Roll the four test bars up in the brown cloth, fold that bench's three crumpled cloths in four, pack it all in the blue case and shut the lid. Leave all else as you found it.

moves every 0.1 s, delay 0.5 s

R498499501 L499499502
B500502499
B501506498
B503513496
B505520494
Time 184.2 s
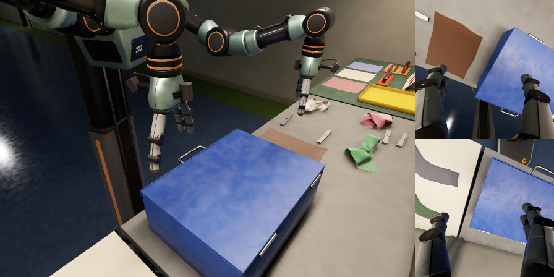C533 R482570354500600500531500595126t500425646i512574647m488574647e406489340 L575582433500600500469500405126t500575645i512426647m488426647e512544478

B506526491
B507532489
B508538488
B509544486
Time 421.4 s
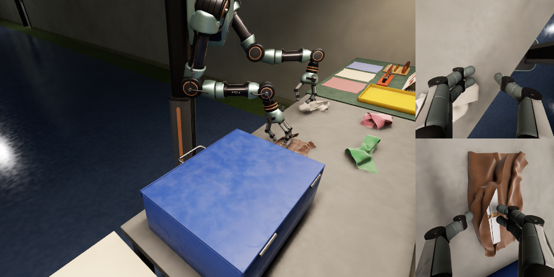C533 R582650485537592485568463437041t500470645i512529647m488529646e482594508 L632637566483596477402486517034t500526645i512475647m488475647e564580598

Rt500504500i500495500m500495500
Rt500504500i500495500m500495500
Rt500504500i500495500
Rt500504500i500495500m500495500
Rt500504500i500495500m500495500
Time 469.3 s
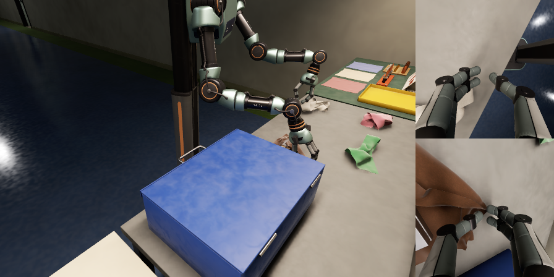C533 R601653447537590476567457440018t500481646i512517646m488516646e503592486 L628637566471594481407476527015t500516646i512485647m488484647e570580603

hold
R495483505t500494500i500506500m500506500
R490469510502500501500
R486469514506500504500
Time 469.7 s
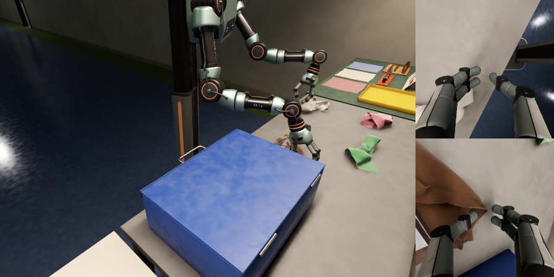C533 R601653447537590476567457440022t500480646i512520646m488519646e504592486 L628637566471594481407476527015t500516646i512485647m488484647e570580603

R484478517510499506500
R483486520512498508500
R483490521513498509500
R483491521514499509500
R483491521515499508500
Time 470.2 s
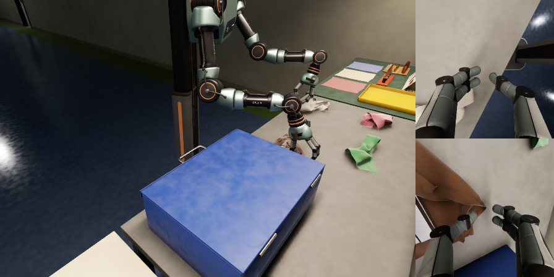C533 R598646450536591478567458439031t500475646i512524646m488523646e500592484 L628637566471594481407476527015t500516646i512485647m488484647e570580603

R482491521515498508500
R483491520514498508500
R489494512508499505500
R496497505
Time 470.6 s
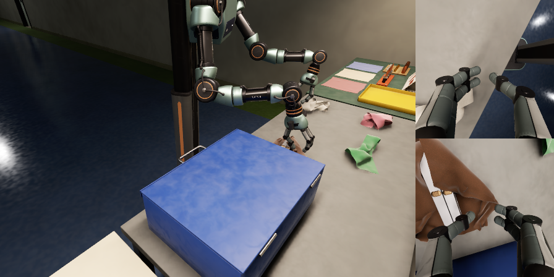C533 R591640458526597495572477435034t500474646i512525646m488525646e499590479 L628637566471594481407476527015t500516646i512485647m488484647e570580603

R499499502501500501500
hold
hold
hold
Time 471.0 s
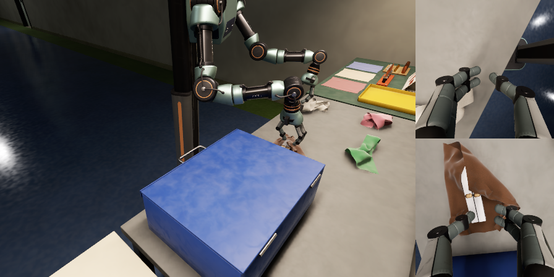C533 R584637467515598514575498434034t500474646i512525646m488525646e498588476 L628637566471594481407477527015t500516646i512485647m488484647e570580603

hold
R500499518497500495500
R500500536494501490500
R499500546492502488500
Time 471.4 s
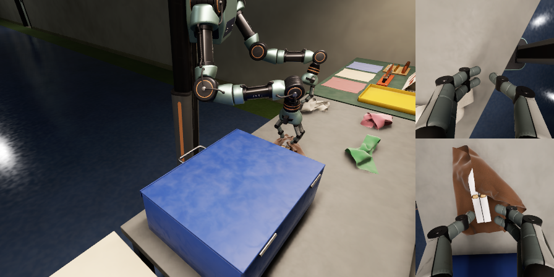C533 R584637467513598516575500434034t500474646i512525646m488525646e499588476 L628637566471594481407476527015t500516646i512485647m488484647e570580603

R499498542492502489500
R499498527495501493500
hold
R500500500
hold
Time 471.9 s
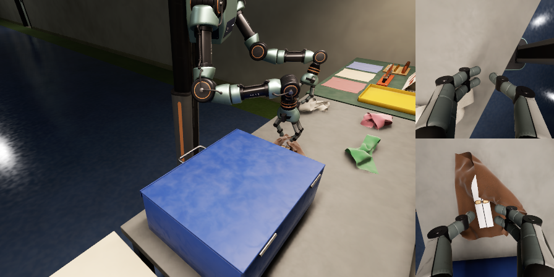C533 R584637476522597510574490433034t500474646i512525646m488525646e492593488 L628637566471594482407476527015t500516646i512485647m488484647e570580603

hold
hold
hold
R499498502
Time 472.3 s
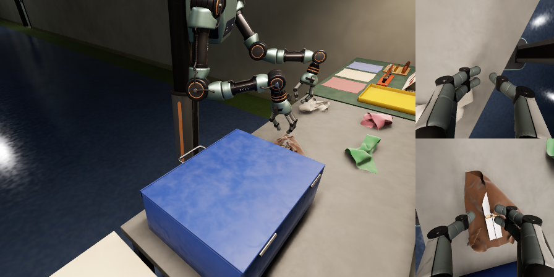C533 R584637485530595504572480433034t500474646i512525646m488525646e490595497 L628637566471594481407476527015t500516646i512485647m488484647e570580603

hold
hold
hold
hold
